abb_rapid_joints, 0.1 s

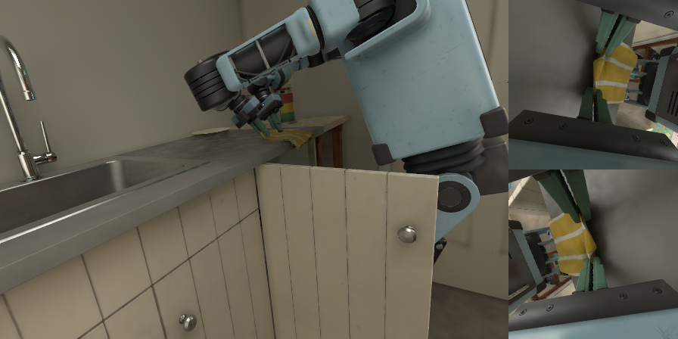R joints 111 19 -110 86 127 -74 -28, 407 -33 933, -48 21 -85, 86 -4 -50, 3. L joints 87 26 -78 89 106 -90 -26, 411 53 933, -48 -32 -82, -87 3 50, 5. Torso joints 467. Base. Camera -97 839 1064, 57 -78 -26, -82 -56 -12
T_ROB_R: MoveAbsJ [111.0,18.5,-110.2,86.4,126.9,-73.8,-28.0], vmax, fine, tool0;
T_ROB_R: g_MoveTo 3.5;
T_ROB_L: MoveAbsJ [87.5,26.1,-77.5,88.9,106.3,-89.7,-26.0], vmax, fine, tool0;
T_ROB_L: g_MoveTo 4.6;
Set_torso [467.0];
Set_base [0.0,0.0,0.0];

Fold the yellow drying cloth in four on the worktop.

T_ROB_R: MoveAbsJ [110.9,18.5,-110.2,85.9,126.7,-73.9,-28.2], vmax, fine, tool0;
T_ROB_R: g_MoveTo 0.0;
T_ROB_L: MoveAbsJ [87.6,25.8,-77.5,88.2,106.3,-89.9,-26.4], vmax, fine, tool0;
T_ROB_L: g_MoveTo 0.0;
Set_base [-0.1,0.0,0.0];
